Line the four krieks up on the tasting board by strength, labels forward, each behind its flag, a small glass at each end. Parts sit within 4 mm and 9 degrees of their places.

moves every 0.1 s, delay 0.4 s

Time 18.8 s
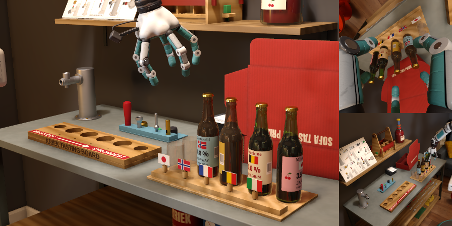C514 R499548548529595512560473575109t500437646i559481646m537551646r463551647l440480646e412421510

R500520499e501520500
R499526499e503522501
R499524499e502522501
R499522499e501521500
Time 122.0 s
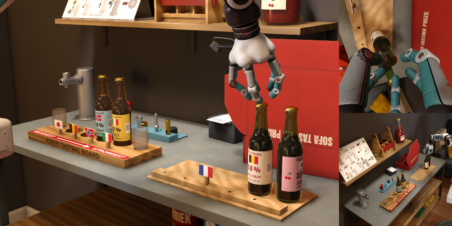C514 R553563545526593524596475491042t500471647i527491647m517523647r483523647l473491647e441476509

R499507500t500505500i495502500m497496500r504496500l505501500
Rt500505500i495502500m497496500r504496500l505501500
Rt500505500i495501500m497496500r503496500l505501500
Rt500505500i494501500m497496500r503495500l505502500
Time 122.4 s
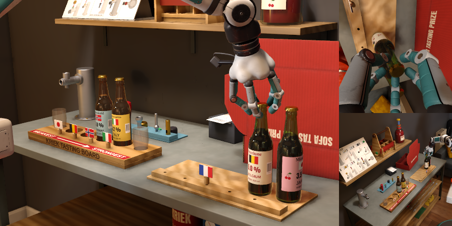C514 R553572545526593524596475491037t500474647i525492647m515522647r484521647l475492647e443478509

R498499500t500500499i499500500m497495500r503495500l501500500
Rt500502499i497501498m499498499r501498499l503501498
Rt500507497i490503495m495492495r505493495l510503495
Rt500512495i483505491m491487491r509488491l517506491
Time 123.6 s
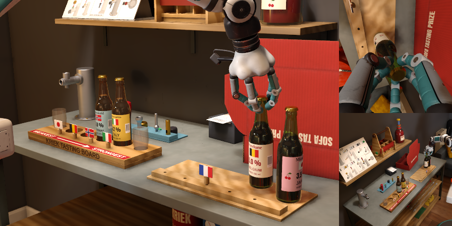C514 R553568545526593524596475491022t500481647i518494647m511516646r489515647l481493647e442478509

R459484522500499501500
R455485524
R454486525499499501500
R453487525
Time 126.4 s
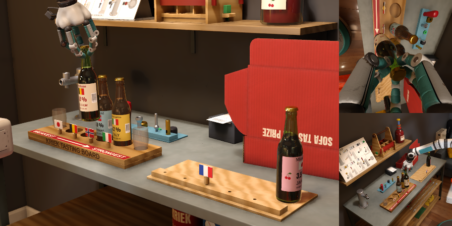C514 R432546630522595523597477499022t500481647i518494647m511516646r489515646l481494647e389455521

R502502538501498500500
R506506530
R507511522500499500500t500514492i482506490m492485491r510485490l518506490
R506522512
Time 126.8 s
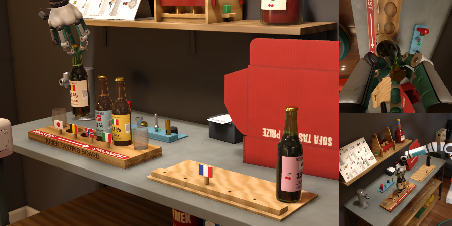C514 R423547649521595522598479499022t500481647i518494647m511515646r489515646l481494647e389461536

R505531506
R503531501
R501524499
R500512498
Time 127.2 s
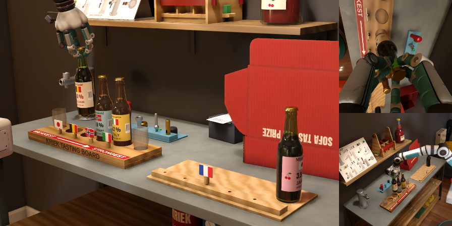C514 R425552662520595522598479501022t500481647i518494647m511515646r489515646l482494647e391469549

hold
R500497498
hold
hold
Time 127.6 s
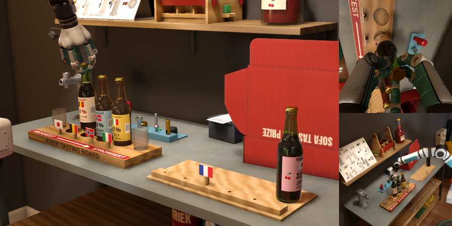C514 R426565663520595522598479501022t500481647i518494647m511515646r489515646l482494647e393474554

hold
R501497498
R502497497
hold
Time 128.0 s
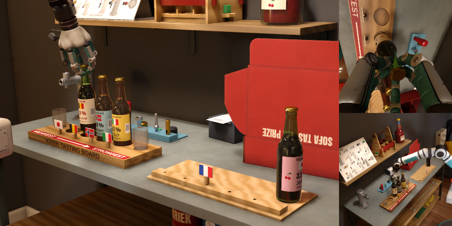C514 R426565663521595523598479501022t500481647i518494647m511515646r489515646l482494647e392473554

hold
hold
R499500499i482507490m492486492l518505490
R498503499
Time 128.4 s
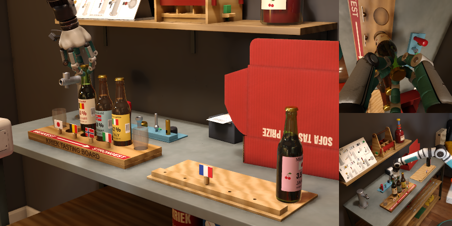C514 R426565663521595523598479501022t500481647i518494647m511515646r489515646l482494647e393473554

R498507498
R500509498
R501510498
R502510498
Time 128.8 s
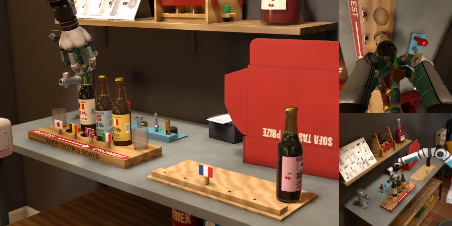C514 R426566663520595523598479501022t500481647i518494647m511516646r489515646l482494647e393473554

hold
R501500498
hold
hold
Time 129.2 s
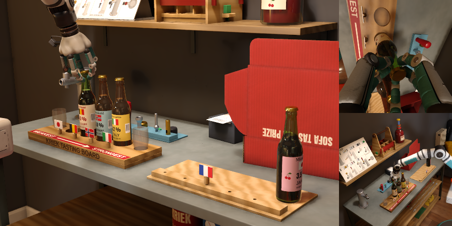C514 R426571663520595523598479501022t500481646i518494647m511516646r489515646l482493647e393475555

R500499498t500507496i491503495m496493496r505492495l509503495
R500498498t500501500i499500500m500499500r500499500l501500500
Rt500499500i501500500m500501500r500501500l499500500
hold
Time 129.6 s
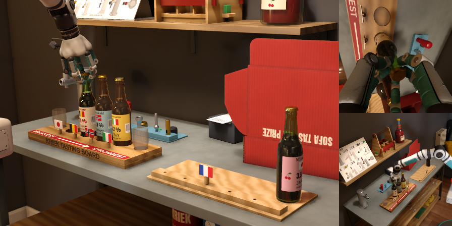C514 R426572663521595523598479501022t500481646i518494647m511516646r489515646l482493647e393475555

Rt500499499i501500499m500500499r500500499l500500499
Rm501500499r499500499l499499499
Rt500495499i505498499m503503499r497504499l495498499
Rt500492500i508497500m506507500r494507500l491497500
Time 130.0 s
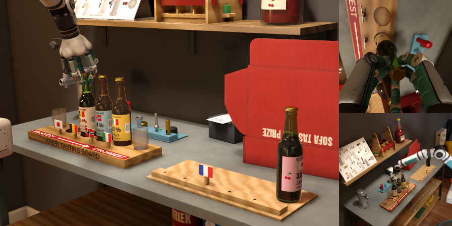C514 R426572663521595523598479501026t500479647i520494647m512517647r488517647l480493647e393475555

Rt500492500i508497500m506508500r494508500
Rm504505500r496505500
R501497498m501502500l498500500
R501486499
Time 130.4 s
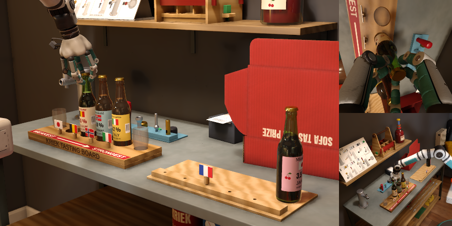C514 R426572663521595523598479501031t500477646i522493646m514519646r487519646l478492646e393475555

R501474498t500501500i499500500r501499500l501501500
R503468495i498501499m499499500l502501499
R509469490t500505498i492503497m496494497r504494497l508503497
R520476481t500500501i499500500m499499500r501499500l501500500
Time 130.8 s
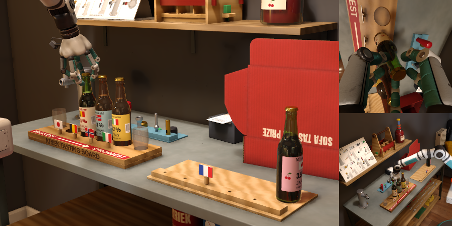C514 R426571663521595523598479501045t500470646i529491646m518525646r482525646l471490647e393475555

R530484471t500503499i495501498m497496498r503496498l505502498
R537490465t500498501i503499502m502502502r498502502l497499502
R539494462501499500500
R540497461m502502502
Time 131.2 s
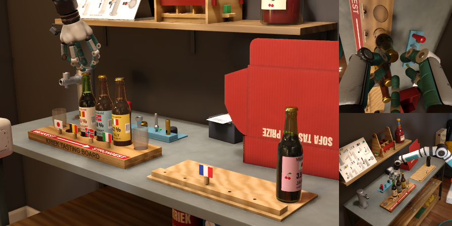C514 R429559660521595523598479501039t500473645i525492645m516522645r484522645l475492645e393471551

R541497460500499500500
R541498461500499499500
R540498461500499499500i501500500
R540499461501499500500
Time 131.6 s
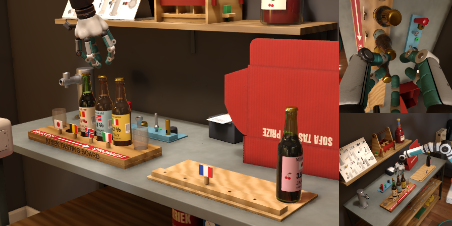C514 R445556646520595524598479502041t500472646i526491646m517523646r483523646l474492647e397465542

R541499460501499500500
R541498460
R540498461500499499500
R540499461500499499500
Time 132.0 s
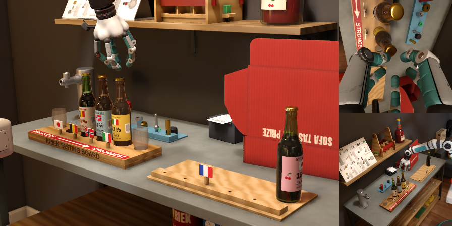C514 R462555630520595525598478503042t500471646i527491647m517524647r483523647l473491647e401461533

R540499461501499499500
R541499461
R540499461500499500500
R540499461500499500500
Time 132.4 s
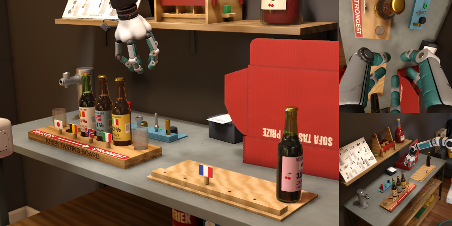C514 R480555614520594526597478505042t500471646i528491647m517524647r483523647l473491647e405460526

R540499461501499499500
R540500461501499499500
R540499461
R540499462500499500500
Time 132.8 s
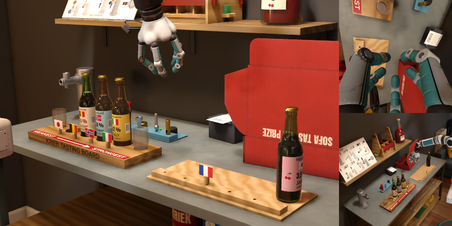C514 R500555596520594528597478506042t500471646i528491647m517524647r483523647l473491647e412460520

R540500462
R540500461501499499500
R539499461
R539499461501499499500
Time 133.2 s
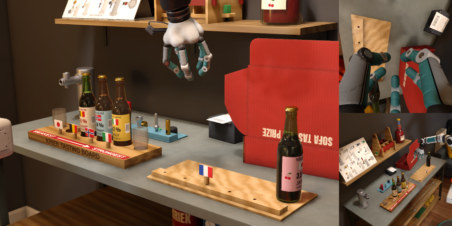C514 R515555582520594529597477507042t500471646i528491647m517524647r483523647l473491647e417462518

R539500462
R539500462500499499500
R539500462500499499500
R539501461
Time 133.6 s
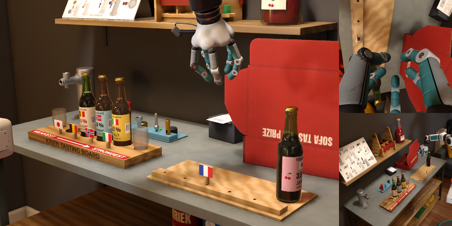C514 R533555566520593530597477509042t500471646i528491647m517524647r483523647l473491647e427467514

R539502462501499500500
R538504463
R535507466
R526510474
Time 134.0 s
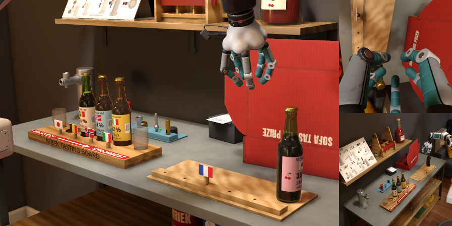C514 R550556550520593531597476510042t500471646i528491647m517524647r483523647l473491647e439475510

R515512484
R505507493
R500501498
hold
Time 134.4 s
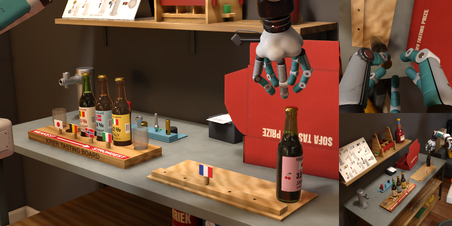C514 R566558536519593532597477511042t500471646i528491647m517524647r483523647l473491647e452489505

hold
hold
hold
R498499500
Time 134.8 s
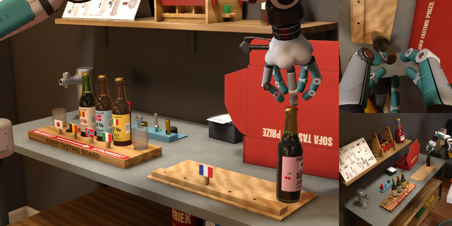C514 R569561533519593532597476511042t500471646i528491647m517524647r483523647l473491647e456494503

R497499501
hold
hold
hold
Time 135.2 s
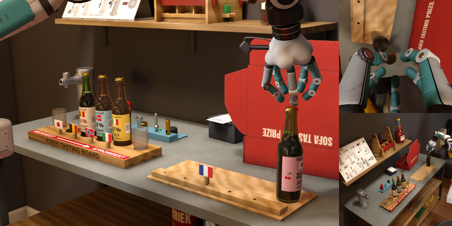C514 R569561533519593532597476511042t500471646i528491647m517524647r483523647l473491647e456494503

R498506499
R498513499
R498520500
R498522500t500501500i498500500m499498500r501499500l502501500
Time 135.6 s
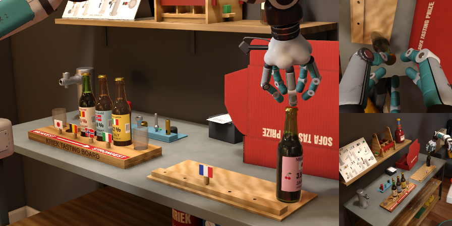C514 R569561533519593532597476511042t500471646i528491647m517524647r483523647l473491647e456494503

R498520500t500504500i495501500m497496500r503496500l505502500
R498514500m497496500
R498507500t500504500i495502500m496496500r503496500l506502500
Rt500504501i495502500m496495500r503496500l506502500
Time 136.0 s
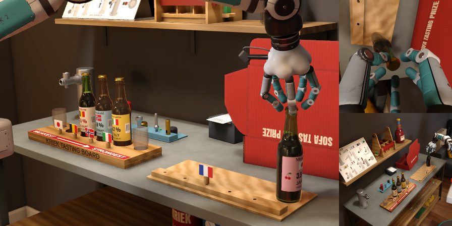C514 R569568533519593532597476511042t500471646i528491647m517524647r483523647l473491647e456495503

Rt500504501i495502500r503496500l506502500
Rt500505500i495502500m497495500r503496500l501500499
Rt500506500i494502500m499499500r504496500
Rt500506500i499500500m500499499r501500500
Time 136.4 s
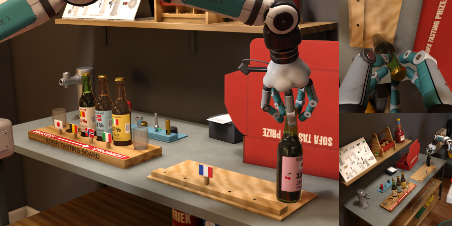C514 R569574533519593532597476511032t500476646i523492647m514520647r486519647l478493647e457496503

Rt500505497i493503496m495492495r505494496l510503496
Rt500509494i486505491m490486491r509488491l516505493
R499498499t500513491i480506487m487481487r513482487l520506489
R499492500i481506489m487482489r512484489l519506490
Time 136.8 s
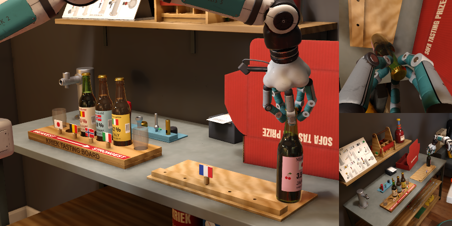C514 R569574533519593532597476511025t500480648i519494648m512518648r488517648l479493647e457496503

R499486500500501499500t500512493m488483489l519507490
R498485500500505499500
R497489499500510500500
R497491500500513500500
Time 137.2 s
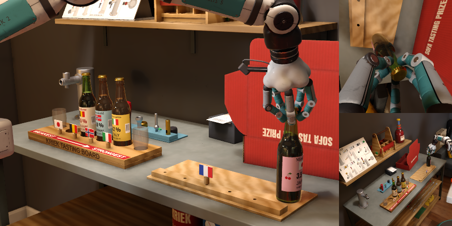C514 R569574533519593532597477511023t500481646i518494647m512516647r489516646l481494646e457496503

R496493501500514500500
R496493502500515500500
R496495502500515500500i483507490m489484490l518509489
R496495501500515500500
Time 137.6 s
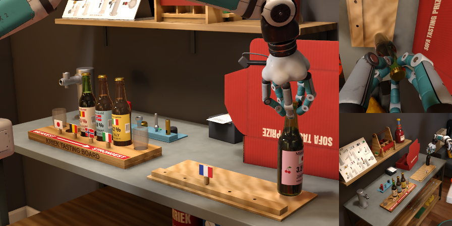C514 R569570533522593529597477501022t500481646i518494647m511516647r488515646l482493647e455493504

R496496501500516500500
R496495502499516500500
R495495503500515500500
R495495502500515501500
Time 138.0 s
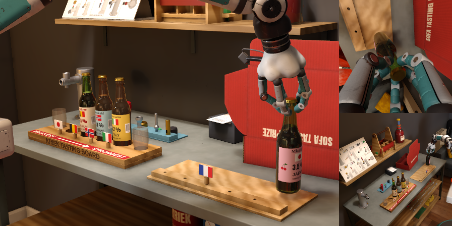C514 R568569534528593524595477480022t500481646i518494647m511516647r488515646l482494647e452489505

R496495501500515501500
R496496502500515500500
R496496502500515500500
R495495502500515500500
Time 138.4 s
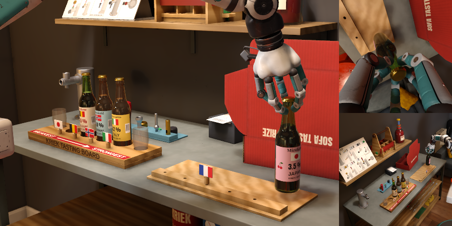C514 R567568535532593517588477459022t500481646i518494647m511516647r488516647l482494647e449485507

R495495502499515500500
R496495503499515500500m489484490l519509488
R496496502500515501500
R496496502500515501500
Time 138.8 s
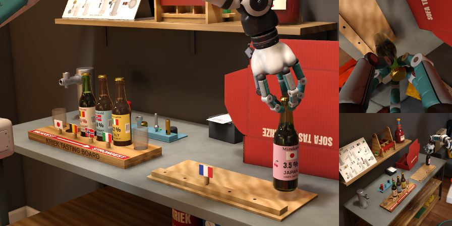C514 R566568536534594509577478440023t500481646i518494647m511516647r488516647l482494647e448484509

R496496502500515500500
R496496502500515500500
R496496502500516500500
R496496502500516500500
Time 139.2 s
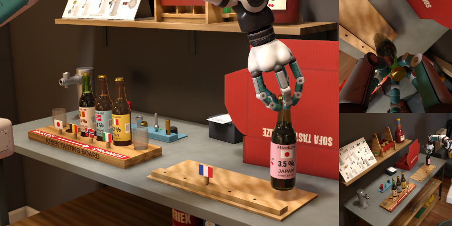C514 R565567536534594501562479425023t500481646i518494647m511516647r488516647l482494647e447484512

R496496502500515500500
R496496502501515501500
R496497502501515501500
R497497501500515500500
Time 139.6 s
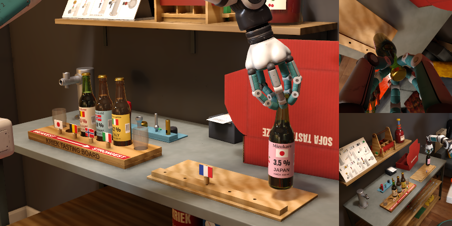C514 R564566537533594493543479412023t500481646i518494647m511516647r488516647l482494647e447485514

R497497501500514500500
R497498501500512500500
R498499500500509500500
R498499500500505500500t500512494i483508490m490484490l519510488
